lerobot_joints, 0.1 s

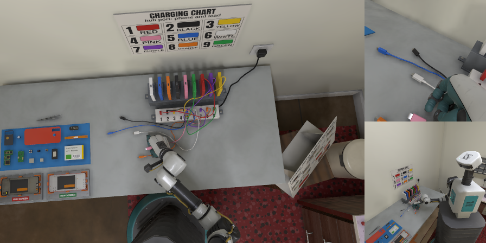R joints -14 20 108 17 -49 37, 411 -295 837, 17 34 -92, 92 -39 3, 8, tips 18 30 106, 18 63 108, 7 43 75, -10 41 66, -21 39 60. Torso joints 430. Base. Camera 237 -350 2091, 13 -10 -99, -67 -74 -1
{"j1.pos": -13.6, "j2.pos": 19.8, "j3.pos": 108.1, "j4.pos": 16.6, "j5.pos": -49.3, "j6.pos": 36.9, "grip.pos": 8, "thumb_x.pos": 17.5, "thumb_y.pos": 30.3, "thumb_z.pos": 106.2, "index_x.pos": 17.9, "index_y.pos": 63.0, "index_z.pos": 107.7, "middle_x.pos": 6.7, "middle_y.pos": 43.4, "middle_z.pos": 74.6, "ring_x.pos": -9.9, "ring_y.pos": 40.5, "ring_z.pos": 65.5, "little_x.pos": -21.4, "little_y.pos": 38.8, "little_z.pos": 59.7, "t1.pos": 430.3, "forward.pos": 0.0, "left.pos": 0.0, "turn_left.pos": 0.0}

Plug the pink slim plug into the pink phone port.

{"j1.pos": -16.6, "j2.pos": 24.0, "j3.pos": 109.0, "j4.pos": 17.7, "j5.pos": -47.2, "j6.pos": 40.2, "grip.pos": 8, "thumb_x.pos": 17.6, "thumb_y.pos": 30.1, "thumb_z.pos": 106.2, "index_x.pos": 17.3, "index_y.pos": 62.3, "index_z.pos": 107.4, "middle_x.pos": 6.6, "middle_y.pos": 43.2, "middle_z.pos": 74.3, "ring_x.pos": -10.0, "ring_y.pos": 40.7, "ring_z.pos": 64.9, "little_x.pos": -21.2, "little_y.pos": 39.0, "little_z.pos": 60.1, "t1.pos": 430.3, "forward.pos": 7.5, "left.pos": 10.1, "turn_left.pos": 0.7}
